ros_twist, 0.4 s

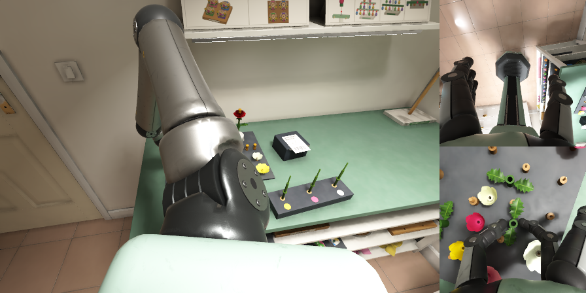R 183 -671 27, -43 -28 -86, -60 80 3, 19, tips 0 -19 145, 23 103 129, 0 17 147, -23 103 129. L 484 33 334, 0 0 -100, 0 -100 0, 126, tips 0 76 145, 23 -74 147, 0 -74 147, -23 -74 147. Base. Head -86 41. Camera 60 -87 645, 5 -75 -65, -100 -7 0

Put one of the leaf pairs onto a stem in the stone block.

right_twist: {linear: {x: 0.000, y: 0.000, z: 0.000}, angular: {x: 0.00, y: 0.00, z: 0.00}}
right_gripper: {position: 0.000}
right_thumb: {thumb_x: 0.000, thumb_y: 0.012, thumb_z: 0.000}
right_index: {index_x: 0.000, index_y: 0.000, index_z: 0.000}
right_middle: {middle_x: 0.000, middle_y: -0.001, middle_z: 0.000}
right_ring: {ring_x: 0.000, ring_y: 0.000, ring_z: 0.000}
left_twist: {linear: {x: 0.000, y: 0.000, z: 0.000}, angular: {x: 0.00, y: 0.00, z: 0.00}}
left_gripper: {position: 0.126}
left_thumb: {thumb_x: 0.000, thumb_y: 0.000, thumb_z: 0.000}
left_index: {index_x: 0.000, index_y: 0.000, index_z: 0.000}
left_middle: {middle_x: 0.000, middle_y: 0.000, middle_z: 0.000}
left_ring: {ring_x: 0.000, ring_y: 0.000, ring_z: 0.000}
cmd_vel: {linear: {x: 0.000, y: 0.000}, angular: {z: 0.000}}
head: {pan: 0.00, tilt: 0.00}
